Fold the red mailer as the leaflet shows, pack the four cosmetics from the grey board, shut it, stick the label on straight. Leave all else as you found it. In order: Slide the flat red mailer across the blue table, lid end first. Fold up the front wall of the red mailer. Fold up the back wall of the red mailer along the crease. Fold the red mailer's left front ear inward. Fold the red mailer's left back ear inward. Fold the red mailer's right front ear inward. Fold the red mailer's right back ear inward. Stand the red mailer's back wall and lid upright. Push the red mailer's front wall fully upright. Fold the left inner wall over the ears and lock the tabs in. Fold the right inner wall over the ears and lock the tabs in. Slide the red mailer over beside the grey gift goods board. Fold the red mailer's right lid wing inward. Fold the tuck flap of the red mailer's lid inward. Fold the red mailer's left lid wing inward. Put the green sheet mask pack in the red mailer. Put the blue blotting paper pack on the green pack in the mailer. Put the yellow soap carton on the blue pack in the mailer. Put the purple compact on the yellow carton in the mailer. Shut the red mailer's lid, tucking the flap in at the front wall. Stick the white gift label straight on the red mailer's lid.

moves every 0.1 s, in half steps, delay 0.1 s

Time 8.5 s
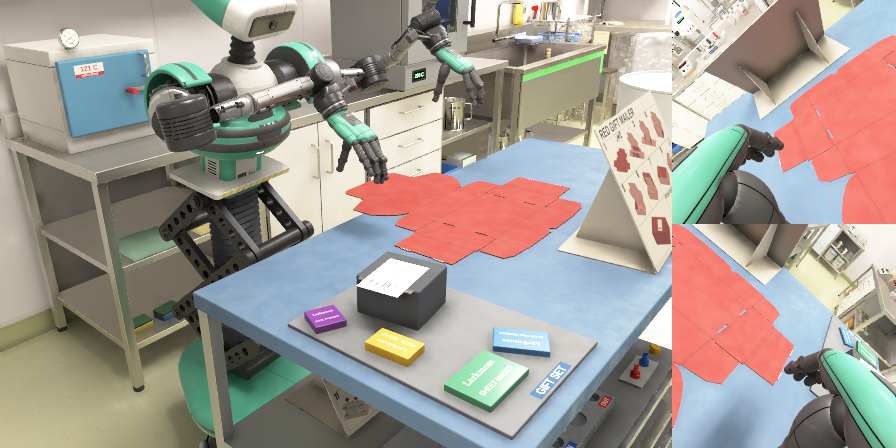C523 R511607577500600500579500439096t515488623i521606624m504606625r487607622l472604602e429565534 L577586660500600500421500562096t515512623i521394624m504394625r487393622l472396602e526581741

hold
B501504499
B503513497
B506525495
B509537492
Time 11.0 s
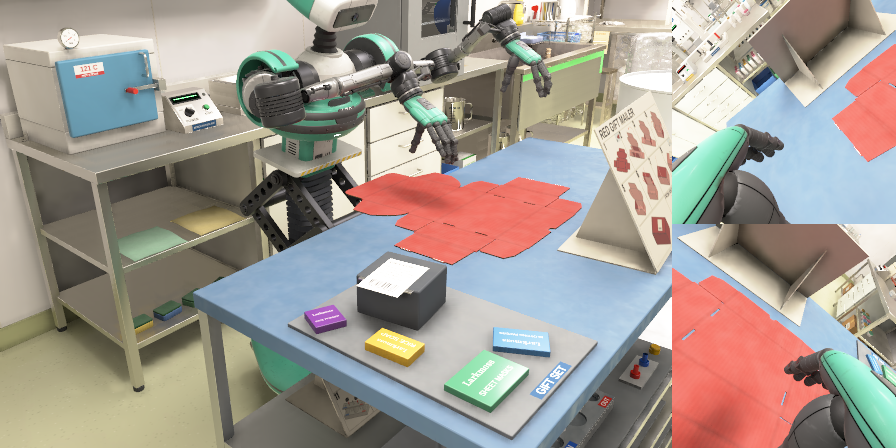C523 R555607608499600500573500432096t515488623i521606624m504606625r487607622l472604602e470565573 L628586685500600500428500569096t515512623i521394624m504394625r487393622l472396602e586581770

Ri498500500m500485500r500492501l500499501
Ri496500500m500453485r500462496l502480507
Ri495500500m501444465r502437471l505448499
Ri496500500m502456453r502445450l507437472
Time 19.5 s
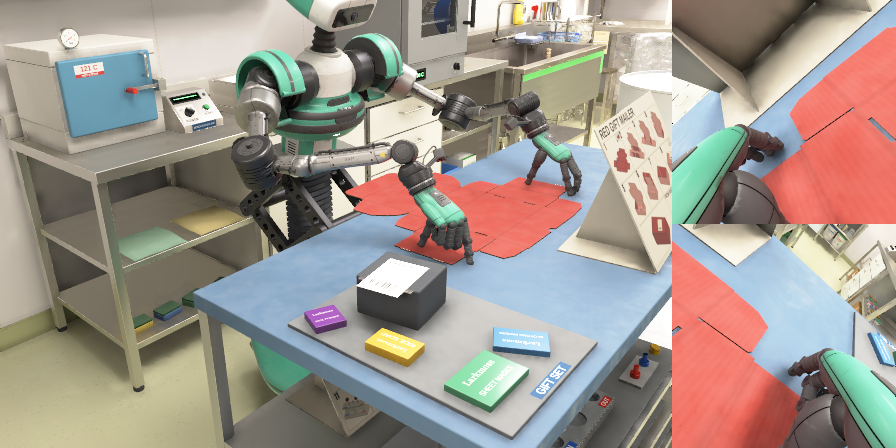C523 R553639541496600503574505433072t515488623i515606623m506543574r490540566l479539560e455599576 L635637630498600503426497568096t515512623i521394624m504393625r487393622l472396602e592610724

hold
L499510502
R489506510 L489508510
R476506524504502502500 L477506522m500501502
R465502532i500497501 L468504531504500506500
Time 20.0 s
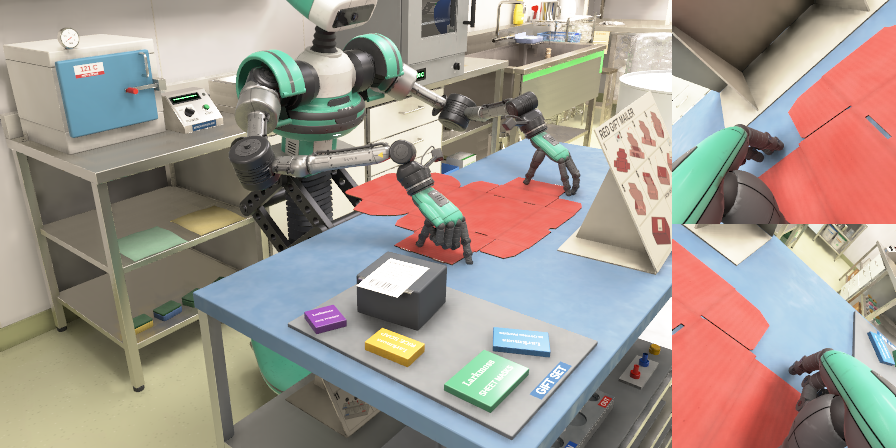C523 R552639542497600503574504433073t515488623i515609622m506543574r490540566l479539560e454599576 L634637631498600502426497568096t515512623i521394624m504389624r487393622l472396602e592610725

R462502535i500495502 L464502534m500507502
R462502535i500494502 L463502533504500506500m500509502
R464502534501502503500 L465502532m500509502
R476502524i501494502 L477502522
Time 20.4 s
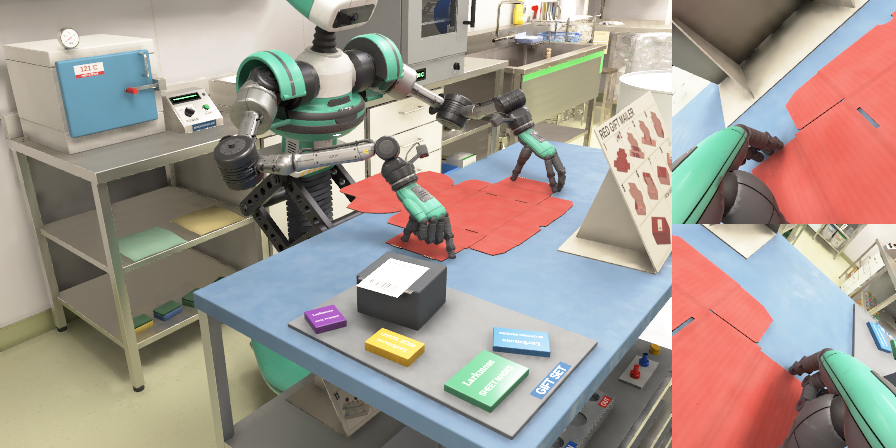C523 R544639549497600503573505432072t515488623i515607623m506543574r490540566l479539560e445599576 L626636638496600503426495568096t515512623i521394624m504391625r487393622l472396602e591611732

R489502510 Lm500507501
hold
L499504502503500503500m500506500
Ri500496501
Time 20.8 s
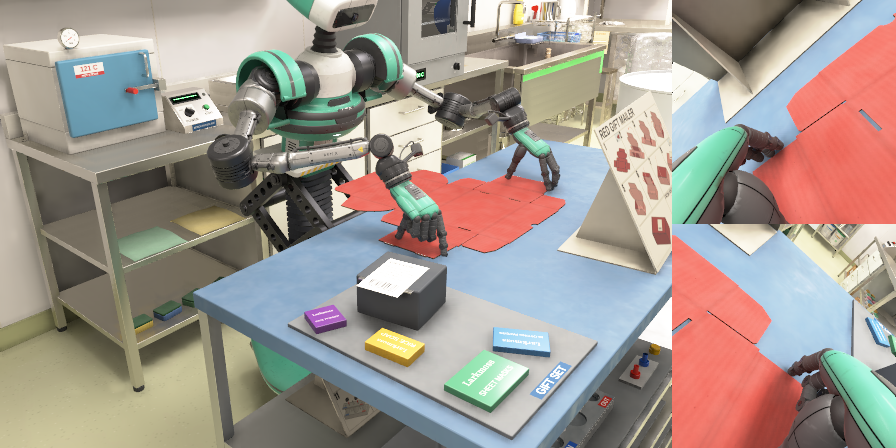C523 R542639551496600503573505432072t515488623i515606624m506543574r490540566l479539560e441598576 L624636640496600504426495568096t515512623i521394624m504394626r487393622l472396602e591611735

Ri500495501
Ri500494501
Ri500493502 Lm500503501
Ri500492502
Ri500491503
Ri500490503 Lm500502501
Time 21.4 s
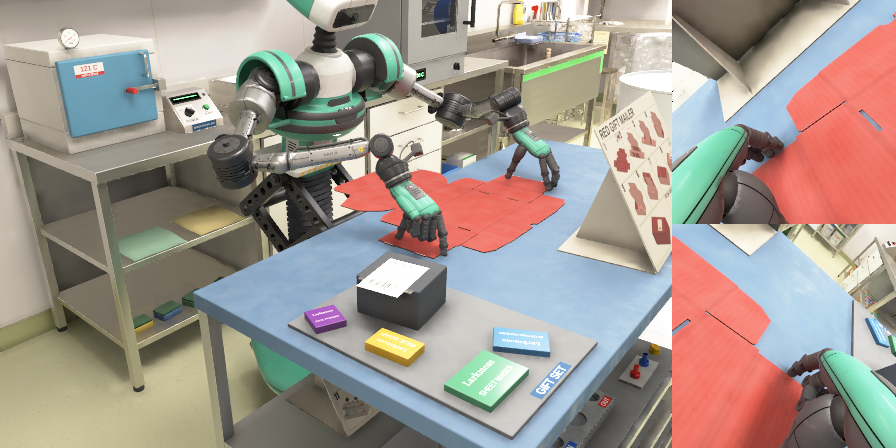C523 R542639551496600503573505432071t515488623i515604624m506543574r490540566l479539560e441598576 L624636640496600504427494568096t515512623i521394624m504395625r487393622l472396602e591611735

Ri501489503
Ri501489503
Rt500501500i501489503 Lt500499500i500501500m500503500r500501500l500501500
R512488503t500506501i500489501 L493486490t500495501i500505501m500505499r500505500l500503502
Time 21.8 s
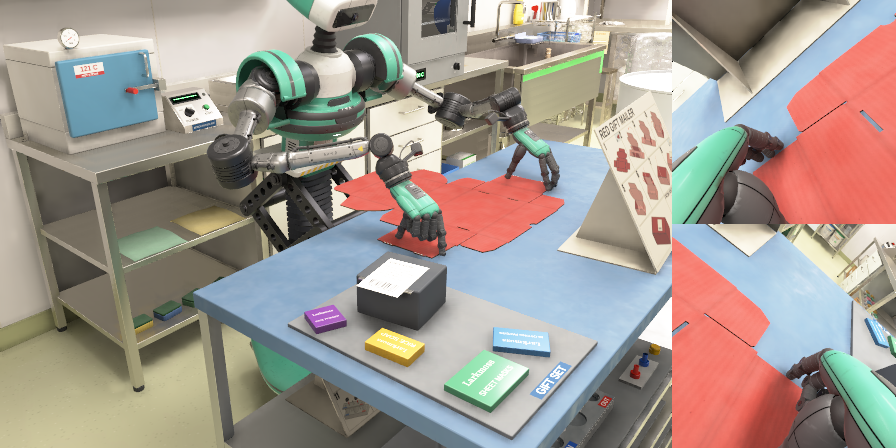C523 R542638551497600503573505432069t515488623i515600625m506543574r490540566l479539560e441598576 L624636640496600504427494568096t515512623i521394624m504395626r487393622l472396602e591610735

R532462506t500511501i500493499 L486462478m500504500
R556460513504500502500t500514500i500506498 L460456468500504500500t500495501m500499500r500505500l500503502
R573480518t500513496i500511499 L426470466498508499500i500502500m500501500
R583498525t500512490 L402486464498510499500m500502500r500502500
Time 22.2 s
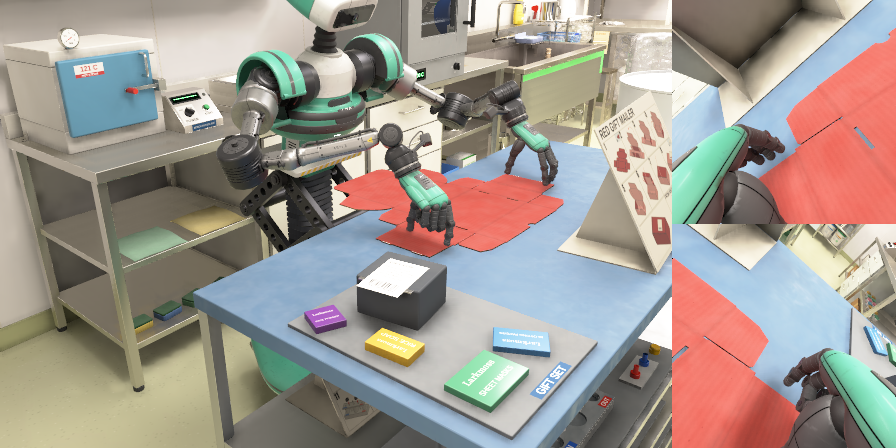C523 R549633552496600505573506432055t515498624i515593625m506543574r490540566l479539560e449598575 L620631636495600504427493568093t515507624i521399625m504399625r488398622l472399604e592610730

R587502527t501513484i500502500 L393492464498510499500
R585506526500498500500t501510486 L391496463498510499500
R585506526t500504500i500493502m500500499r500500499l500501499 L391496463498510499500
R584506528500500500500t499497503i500499500m500501500e581492520 L391496463498510499500e487512452
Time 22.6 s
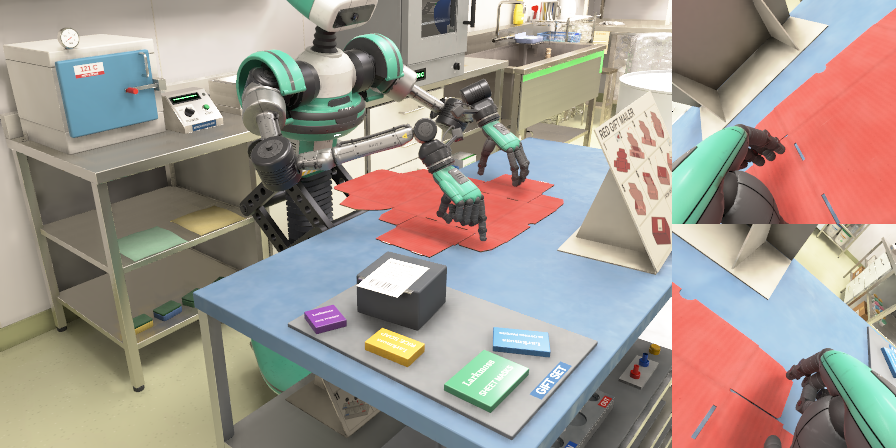C523 R567633558495600505573507432042t516515610i515601625m506543574r490540566l479539560e467600577 L598628628497600503432495573090t515506624i521400625m504400625r488400622l472400605e590614723

R584506528500500500500t500502498i500495500m500501500e581486524 L391496463498510499500
R585506526t500503494i500493499m500500501 L399502466498510499500
R585506526500500500500t500503494l500500501 L410510470498508499500
R587506527 L430524474498506499500
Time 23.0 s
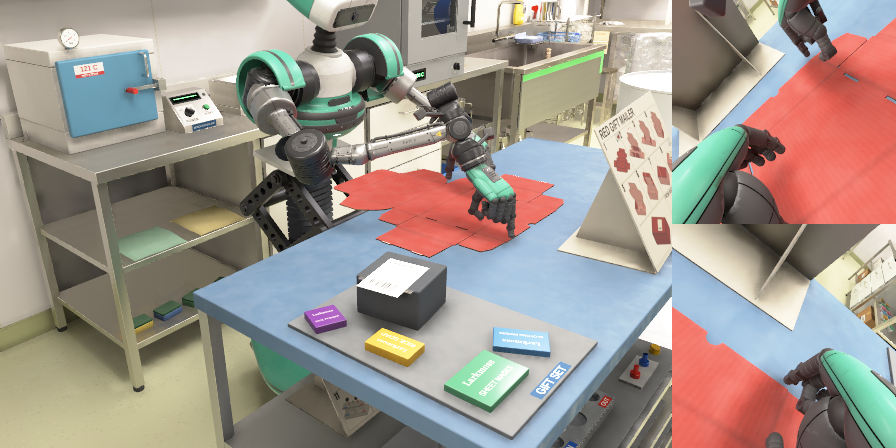C523 R585635563494600506573508432037t516517609i515593627m506544574r490540566l479539559e485598583 L575628621498600502438497578090t515506624i521400625m504400625r488400622l472400605e586616712

R584506528t500500499i500495491 L449536481
R559504521i500490483m500500499 L472530489
R525502507i501489483 L490514498
R503500499t500504499i500493496l500500499
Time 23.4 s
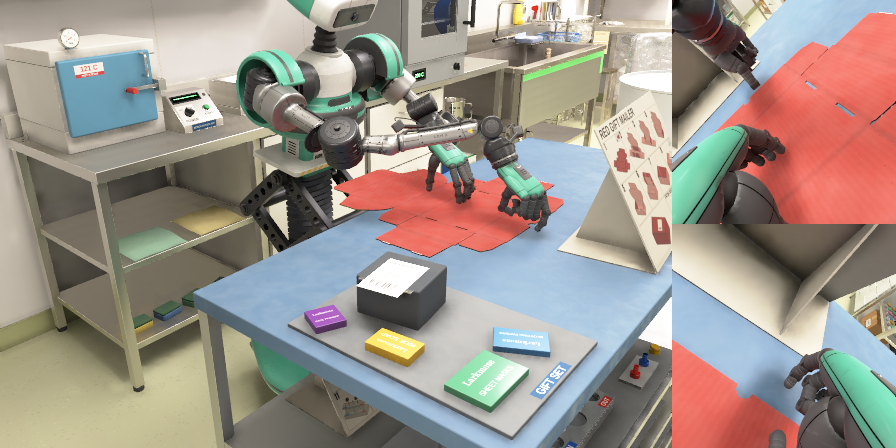C523 R602636569493600506573509432031t516517606i515583618m506544575r490540566l479539560e502593593 L564634616499600501440498580090t515506624i521400625m504400625r488400622l472400605e582620707

Rt501512497i501490503m500500497r500501498l500500498 L498500499
Rt500499500i500499498m500500501r500500501l500499500
Rt500502500i500497496m500500499r499500500l501500500 Le486516498
Rt500505500i501494494m500500498r500500498l500500498 Le459540494
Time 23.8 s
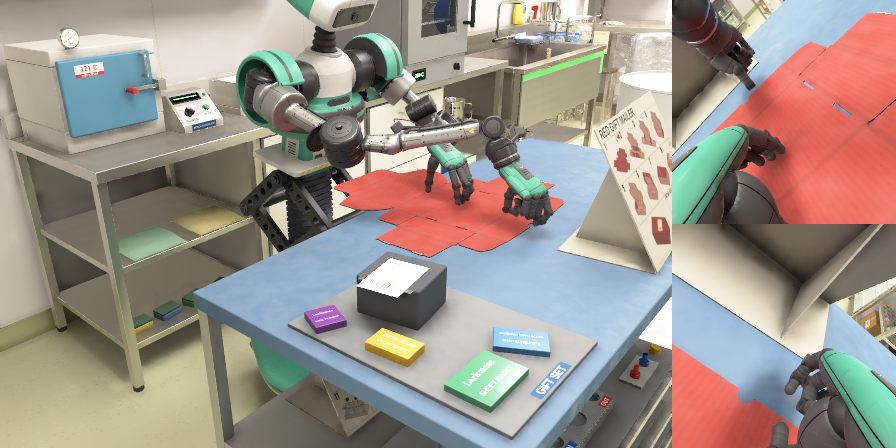C523 R602636569494600506573508432018t517524605i516572613m506544573r490540565l479539559e502593594 L564634616499600501440498580090t515506624i521400625m504400625r488400622l472400605e582620707

Rt500497501i500501498m500500499r500500499l500500499 Le438554491
Rt500494501i500504499m500500502r500500501l500500501 Le428554489
Le424550487
L499502502e421542485
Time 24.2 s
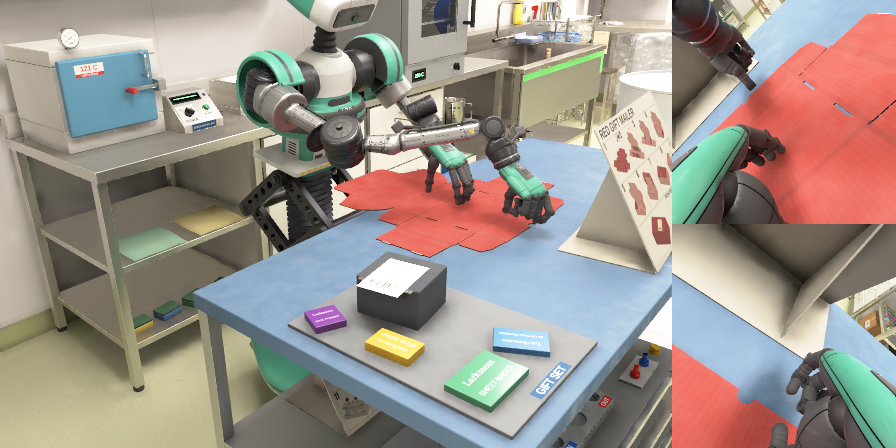C523 R602636569494600506573508432022t517521606i517573608m506544573r490540564l478539558e502594593 L564634616498600501440498580090t515506624i521400625m504400625r488400622l472400605e570630706

Le425534485
hold
Le483506494
hold
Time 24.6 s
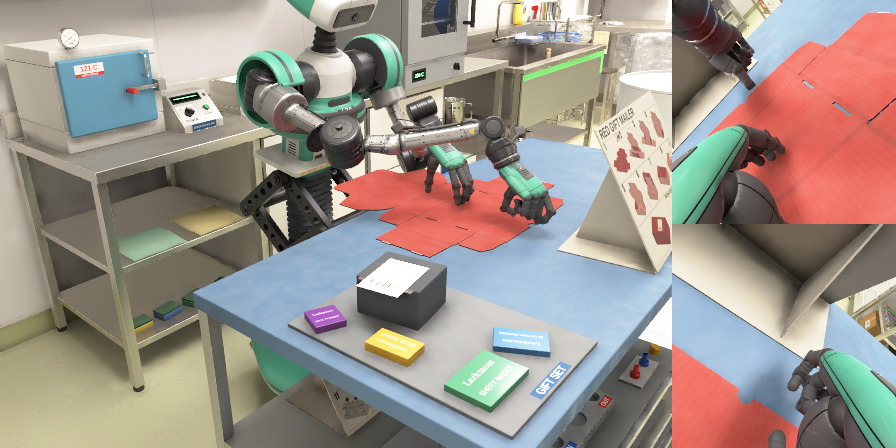C523 R602636569494600506573508432027t516517607i516576608m506544575r490540566l479539560e502594593 L564634616498600501440498580090t515506624i521400625m504400625r488400622l472400605e556637703

L500500500502500501500
hold
L497502501
L497506501
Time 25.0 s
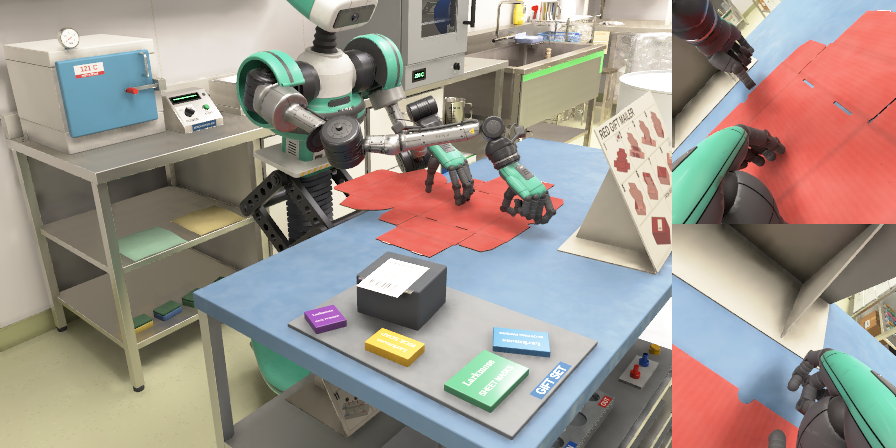C523 R602636569494600506573508432028t516517607i516576608m506544575r490540566l479539560e502594593 L564634616498600502439497580090t515506624i521400625m504400625r488400622l472400605e556637702

L500512500
L500514500
L499514502
L499518502
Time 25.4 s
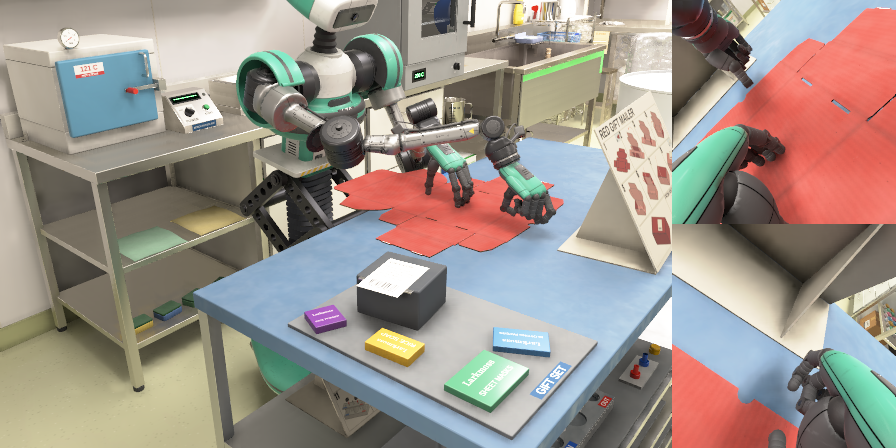C523 R602636569494600506573508432028t516517607i516576608m506544575r490540566l479539560e502594593 L564636616498600501439498580090t515506624i521400625m504401625r488400622l472400605e555638704

L499524502
L499526502
L499528502
Lm501501502
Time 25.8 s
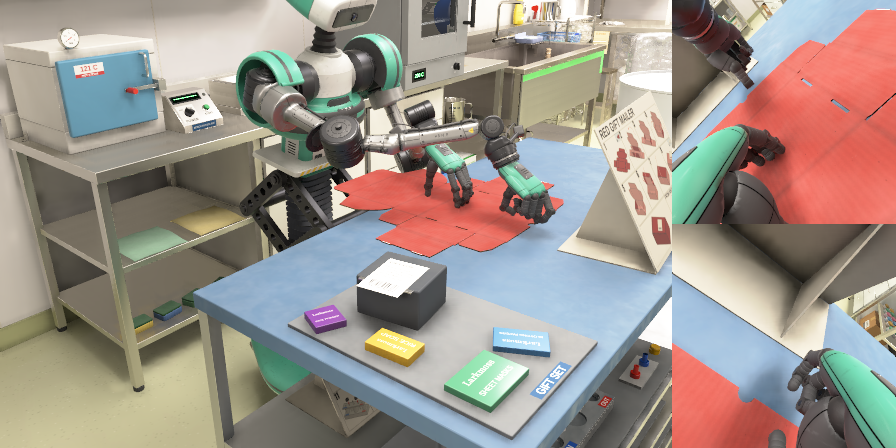C523 R602635569494600505573508432028t516517607i516576608m506544575r490540566l479539560e502594593 L564637616500600499439501579091t515506624i521400625m504400624r488400622l472400605e555638705

Lm501501503
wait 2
R503506499 L502530501m501501503
R499520502 L502534501m501501503
R496532505502500501500 L499536502
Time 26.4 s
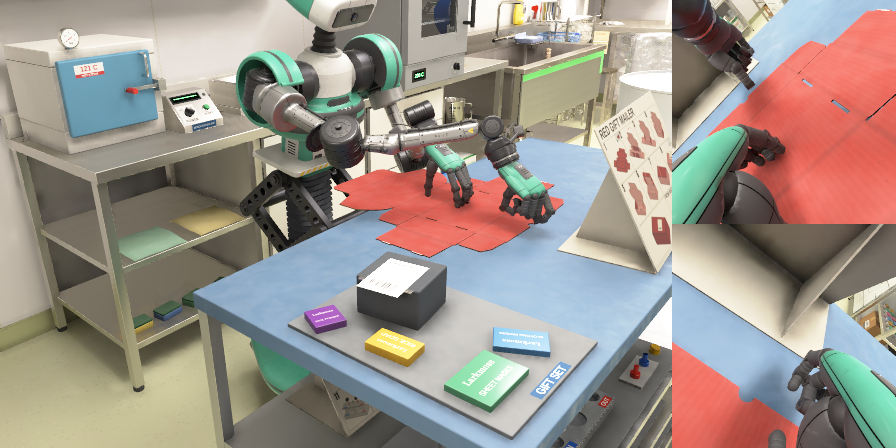C523 R602636569494600505573508432028t516517607i516576608m506544575r490540566l479539560e502594593 L564637616501600498439502579091t515507624i521400625m504401624r488400622l472400605e555639705

R496536505 Lt500498501
R498530504 Lm501500504
R499520502 Lt500498501
R500510500 L499536502508502506500
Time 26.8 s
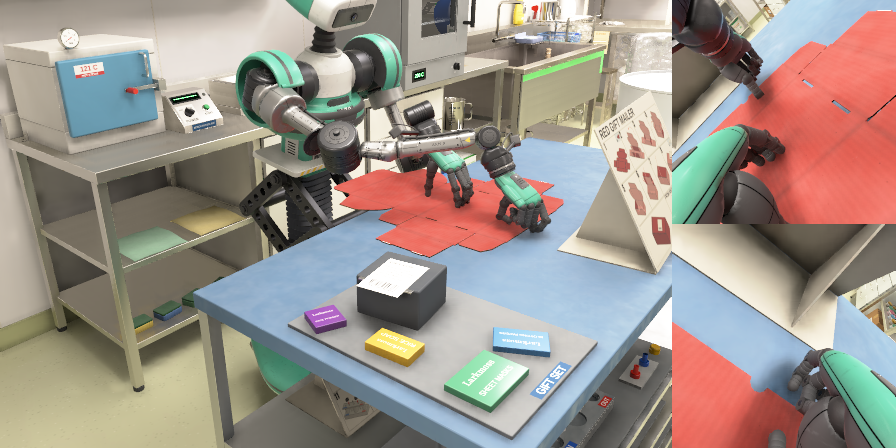C523 R600642571494600506573508432027t516517607i516576607m506544575r490540566l479539560e501597594 L564637616501600498439502579091t515507624i521400625m504401625r488400622l472400605e555639705

R497508503 Lt500498500
R494506504 Lt500501500m501499502
R493506506 Lt500497501i500503501m501500500
R493506506 Lt500491502i500505502m501502500
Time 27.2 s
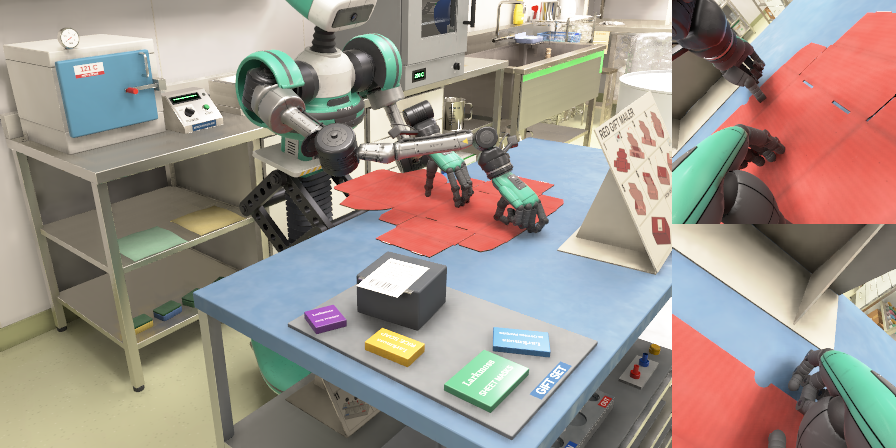C523 R599642572495600506573508432028t516517607i516576607m506544575r490540566l479539560e499598593 L564636616502600497439503579090t515506625i521400625m504401626r488400622l472400605e555639706

R492506507i499500501 Lt500490502i500506501
R490506507
R490508507 Lt500489502
R491508505 Lt500490502i500504501
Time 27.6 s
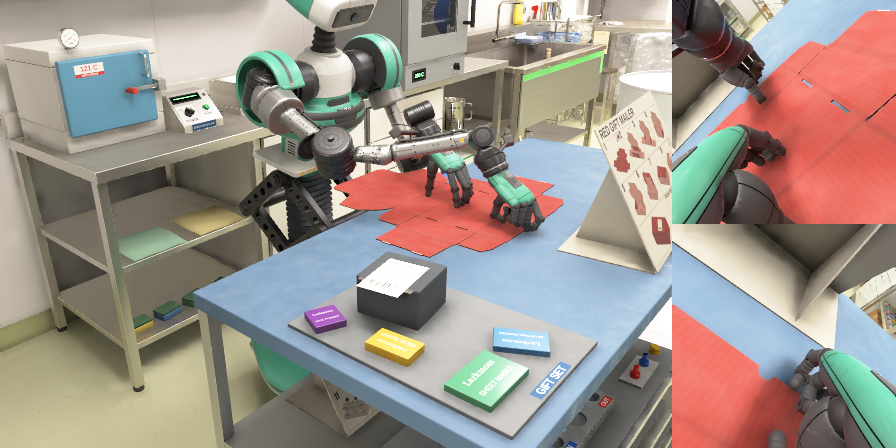C523 R598642574495600506573507432029t516517607i516579608m506544575r490540566l479539560e497600592 L564637616501600498439502579089t515506625i521403626m503401624r488400622l472400605e555639705

Ri501494500 Lt500492502i500503501
Ri501492500 Lt500493501i500502501
R497510501501502503500i501490499 L501536503
Ri501489499
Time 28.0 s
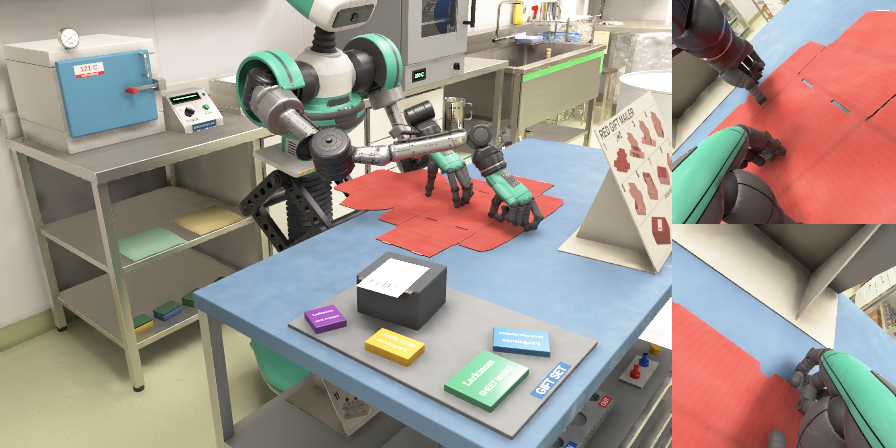C523 R597642574495600505573507433031t516517607i515583608m506544575r490540566l479539560e496600591 L564637616501600498439502580088t515505625i521403626m503401624r488400622l472400605e555639705

Ri501488498 Lt500492501i500503500
R496510500i501487498 Lt500490501
R492508503i501486498 Lt500492501
R489502504502500505500i501485497 Lt500493501i500501500
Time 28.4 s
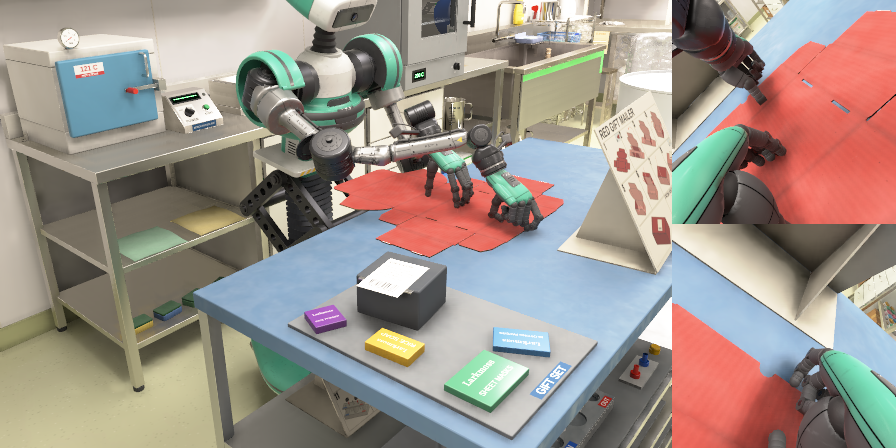C523 R597642574495600505573507432031t516517607i516582608m506544575r490540566l479539560e496600591 L564637616500600498440502580089t515506625i521403626m504401624r488400622l472400605e555639705

R489496504i502484497 Lt500494501m500501501
R493488506504500506500i502482496 Lt500495501i500499500
R495482506506500507500i503481495 Lm500499501
R493478510507500508500i503480494 Lt501496501i500498500
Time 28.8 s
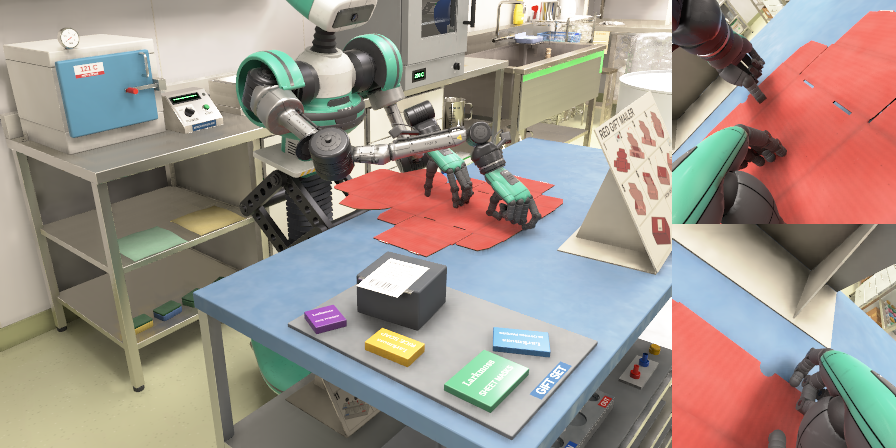C523 R596641574494600506573509432031t516517607i515583609m506544575r490540566l479539560e496600591 L564637616500600498440502580089t514507624i521404626m504402624r488400622l472400605e555639706

R489476515509500509500i503479494 Li500497500
R484476519507498508500i503478493 Lt501496501
R478474523506494507500i503476492
R471476529506490507500i504475491 Lt501496501
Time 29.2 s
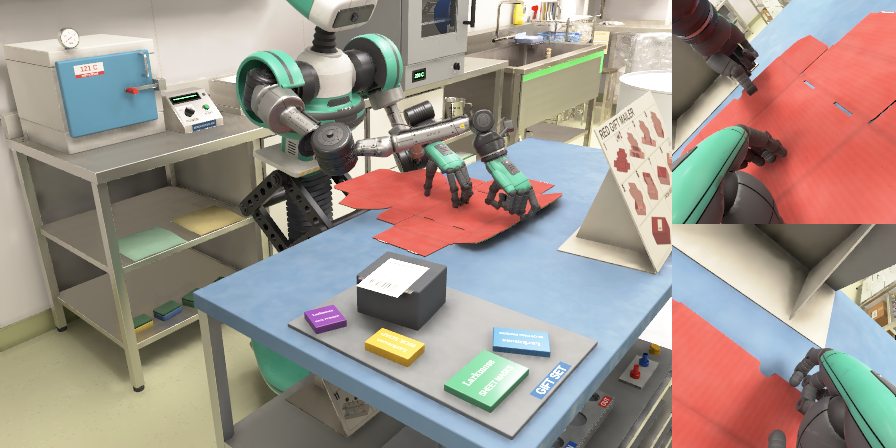C523 R594634575489599510572515432031t516517607i515584609m506544575r490540566l479539560e497596590 L564637616500600497440503580089t514508624i521405626m504403624r488400622l472400605e555639706

R465482532506486507500i504474491
R462490535506478507500i504476493
R459498536506470507500
R462500531506466507500i500496503
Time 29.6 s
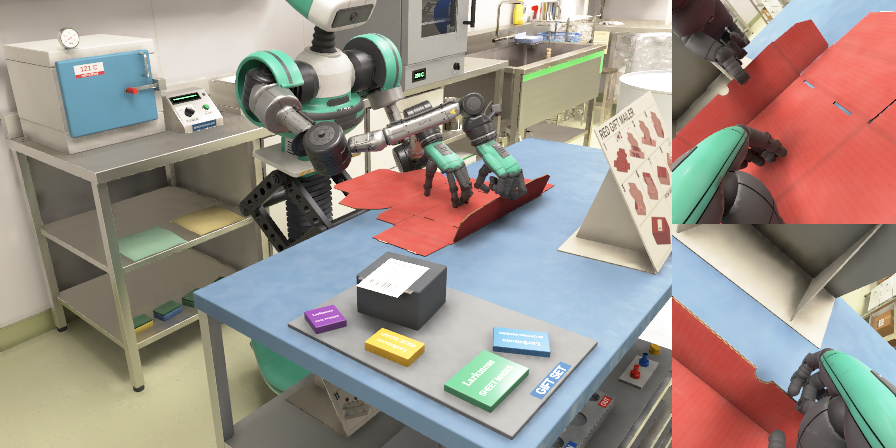C523 R589626579487599510577517438022t516517607i518566600m506544575r490540566l479539560e493596587 L563637616500600497440503580089t514508624i521405626m504403624r488400622l472400605e555639706

R461502526504464506500i499503505e465504481
R463506523504466506500i498506505 Lm500499501
R471510515504470506500i497509505
R480514510502474505500i497510505
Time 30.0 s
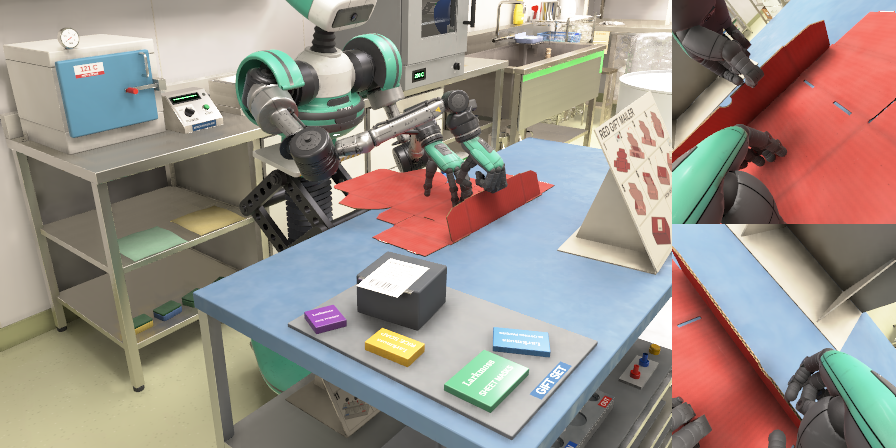C523 R579625587481598508590521461020t516517607i519561602m506544575r490540566l479539560e486598583 L563637616500600497440502580089t514507624i521404626m504402624r488400622l472400605e555639706

R483516508503478503500i497511505 L504538500
R484522506503478503500i497512505
R482530505501472503500i497512504
R485530504501472503500i497511504
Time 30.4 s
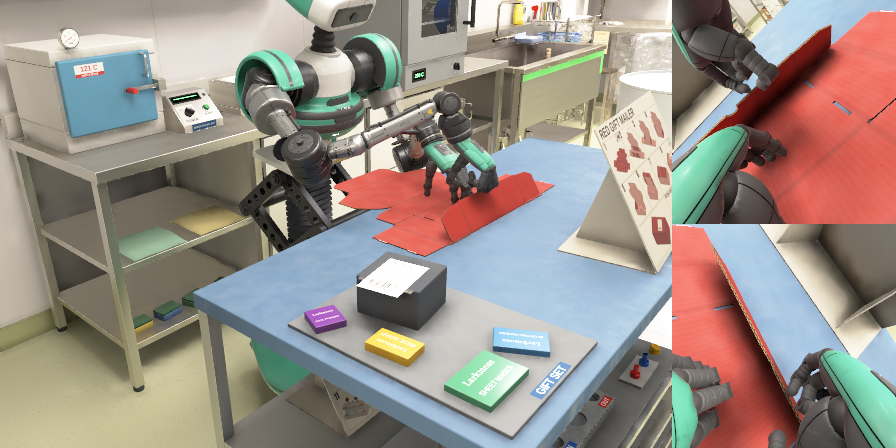C523 R574626590478597505595522478024t516517607i517569605m506544575r490540566l479539560e482599582 L563637616500600497440502580089t514507624i521404626m504402624r488400622l472400605e555639706

R493520501i498507501
Ri498504501
Ri498503501
Ri498502501
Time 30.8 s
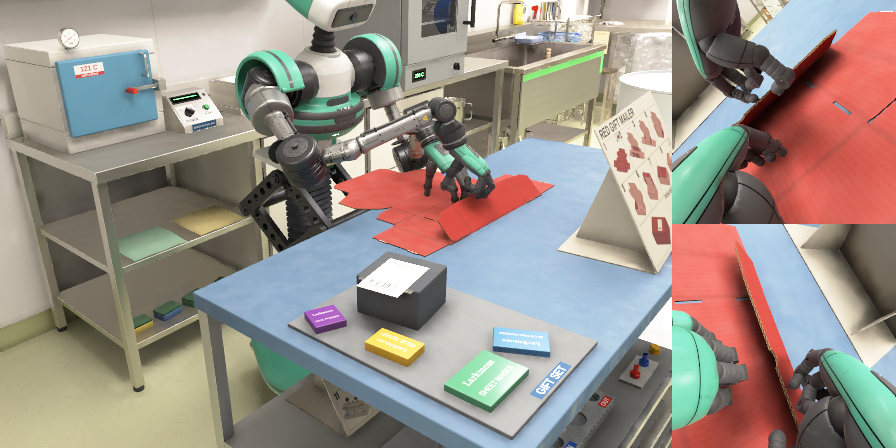C523 R572629591478597503597522489029t516517607i516579608m506544575r490540566l479539560e479601581 L563637616500600497440502580089t514507624i521404626m504402624r488400622l472400605e555639706

R512504488
R535488468500498500500i499501501
R555472448501494494500i499499501
R559462439500484485500i499498500
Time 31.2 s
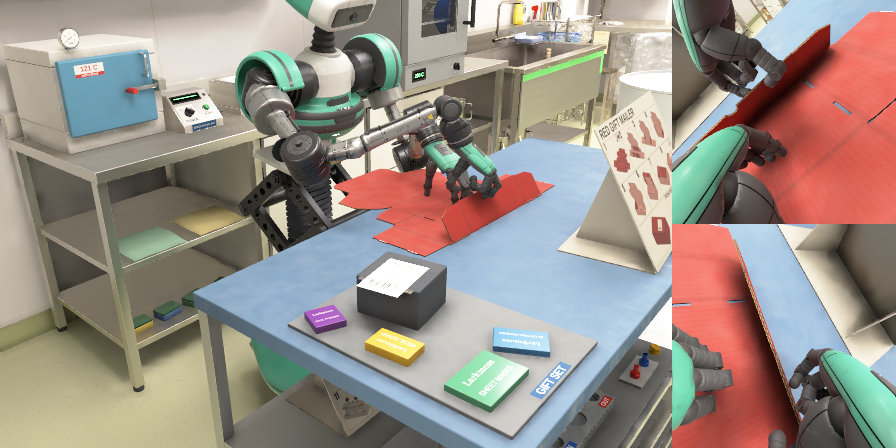C523 R574628588478597503597522489030t516517607i515581609m506544575r490540566l479539560e482600582 L563637616500600497440502580089t514507624i521404626m504402624r488400622l472400605e555639706

R536460442501474478500t499494505i498503505 L505524503e512496503
R482462448501466478500t499490512i498511513 L508486510511504505500e548476496
R429472454502460481500t500488515i499508514 L517452525509512504500t500498500i499497499m500499501e569464499
R390480462502456486500t500492511i501502508 L528438548503524503500t500502500i500496500m500498501r500497500l500499499e560472523
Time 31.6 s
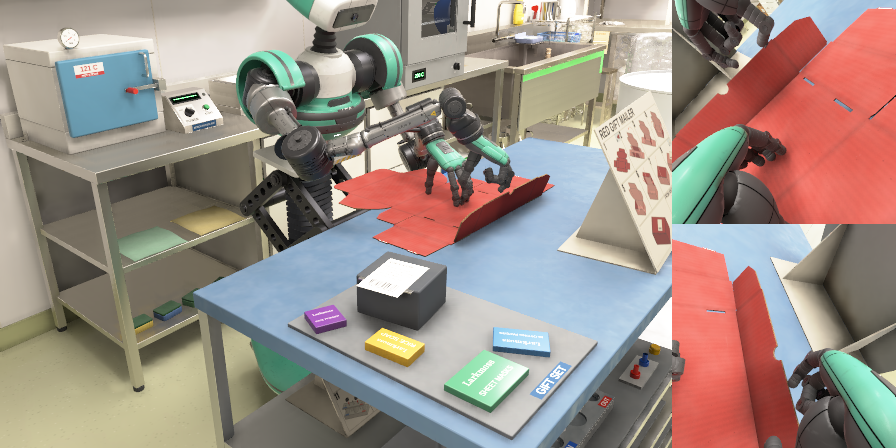C523 R578619575492600501599508511041t516510615i513588619m506544575r490540566l479539560e483596581 L565634618499600501442499582088t515505625i521402626m504401625r488400622l472400605e559637706

R368484470503454488500i502499503 L538452575498536504500t500506499i500494499m500494500r500495500l500497498
R363488472502452490500t499500502i501500501 L549474595497544503500t500507499i500494499m500493500r500494500l500495497
R386492476503460495500t499500501 L558488604495550502500m500495500
R438498487503478499500 L562494608493552501500
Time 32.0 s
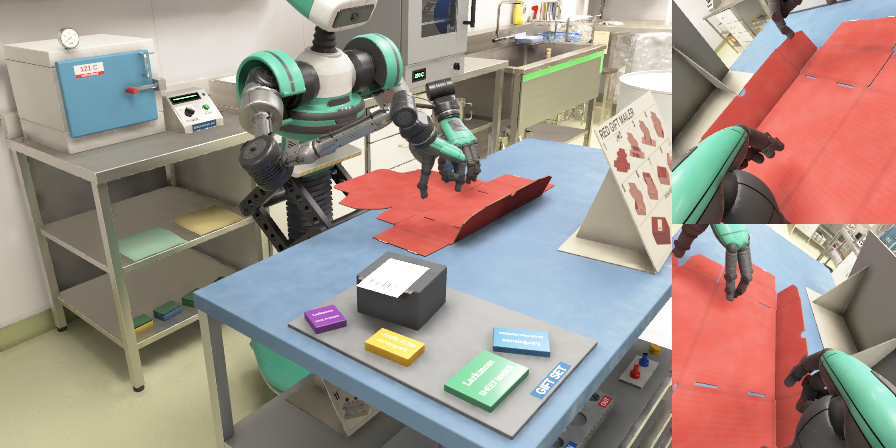C523 R552615568500600501590499543046t515505623i515589624m506544575r490540566l479539560e460599576 L573626635498600499467500594096t515511624i521395625m504395625r488395622l473399604e569633718

R482502496502492501500 L562494608493552501500r500499500e498490609
R500502500 L562494608493552501500e490490588
L562494608495552502500e491486571
L562494610495552502500e503470574
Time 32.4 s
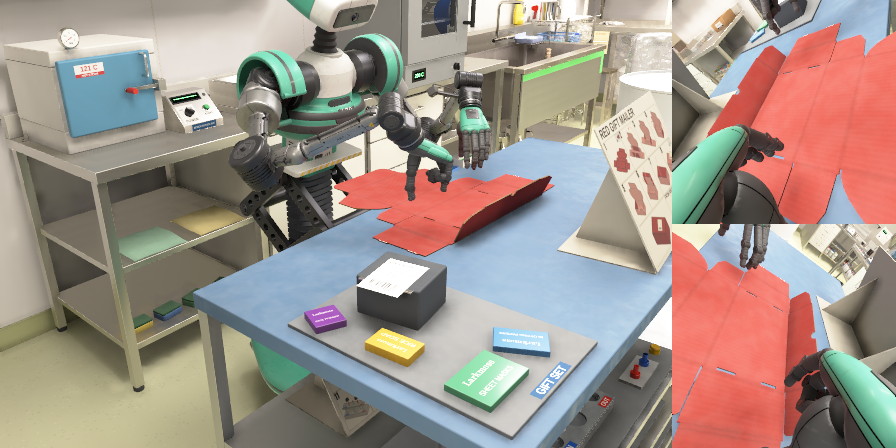C523 R547615567501600501588499548047t515505624i515589624m506544575r490540566l479539560e454599576 L586624658497600494506506600096t515512623i521395625m504393625r487393622l472397603e569632741

L552494592495544502500e510464564
L529496551497524501500e509478533
hold
hold
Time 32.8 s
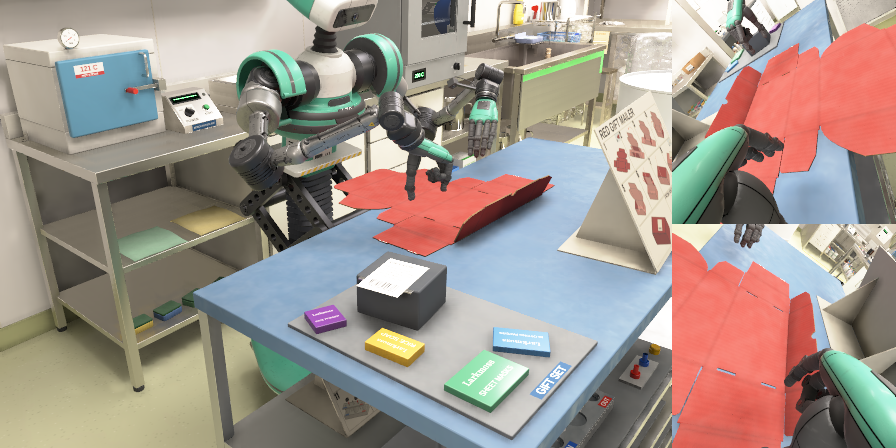C523 R547615567500600502588499548047t515504624i515589624m506544575r490540566l479539560e454599575 L594623673495600492531510595096t515512623i521395625m504393625r487393622l472397603e570626753

L501502498502500501500
L500502500
Lt502499501i500497499
Lt527482502i501491496m500494499r500498500
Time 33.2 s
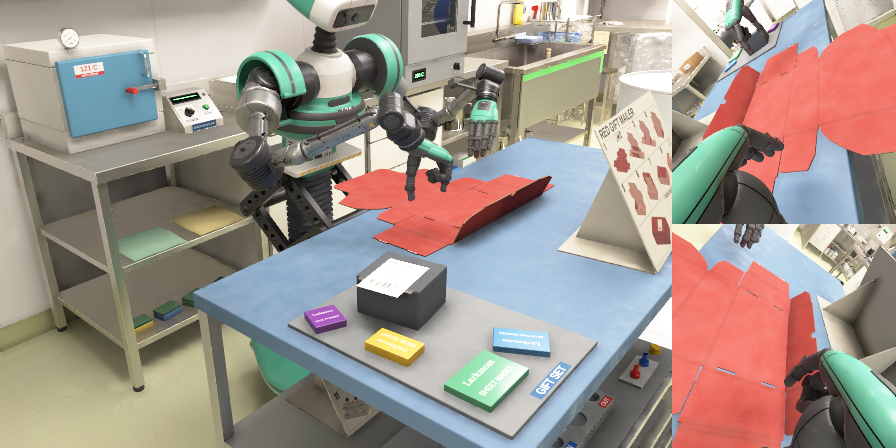C523 R547615567500600502588499548047t515504624i515589624m506544575r490540566l479539560e454599575 L594623673495600492531509595096t515512623i521395625m504393625r487393622l472397603e570626753

Lt554452492i503475486m500485497r499489496l498496498
Lt558423473i505467478m500469489r497475488l494491494
Lt528410455i505471478m500462480r496471483l491485488
Lt491425457m500474486l490484485
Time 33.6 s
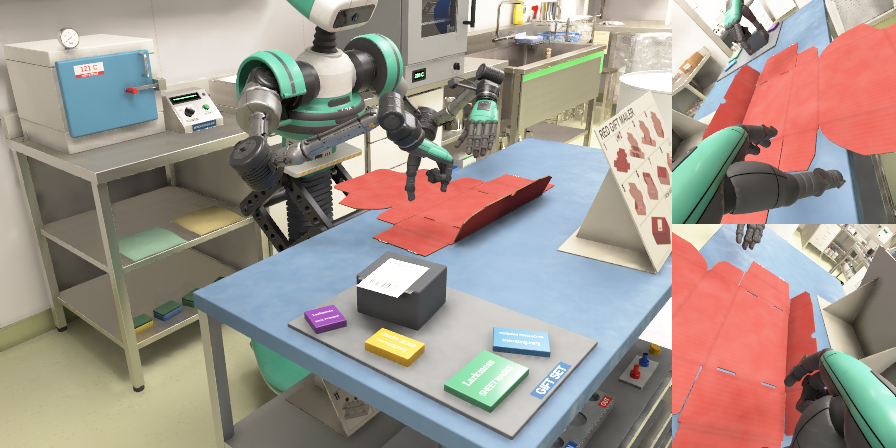C523 R547615567500600502588499548047t515504624i515589624m506544575r490540566l479539560e454599575 L594623673495600493531509595071t576457610i524370610m504371620r486376615l469392600e570626753

Lm500487490r498489491l493489489
Lt481482490i500496495m500493493r499493493
Lt491495498i500496495r499494494l498496496
Rt502501500i500502500 Lt496498499r499496495l499497496
